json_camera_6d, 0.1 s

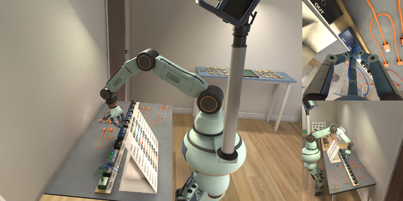R -198 165 1465, 25 86 44, -39 -33 86, 1, tips 0 -9 147, 7 4 145, -7 5 147. Base. Camera 843, 4 -91 -41
{"arm": {"position": [-0.198, 0.165, 1.465], "rotation": [-0.886, 0.388, -0.254, -0.390, -0.327, 0.861], "gripper": 0.001, "thumb": [0.000, -0.009, 0.147], "index": [0.007, 0.004, 0.145], "middle": [-0.007, 0.005, 0.147]}, "base": [0.000, 0.000, 0.000]}

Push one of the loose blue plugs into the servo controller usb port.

{"arm": {"position": [-0.198, 0.167, 1.465], "rotation": [-0.886, 0.388, -0.254, -0.390, -0.327, 0.861], "gripper": 0.000, "thumb": [0.000, -0.003, 0.144], "index": [0.003, 0.002, 0.143], "middle": [0.001, -0.001, 0.142]}, "base": [0.000, 0.000, 0.000]}
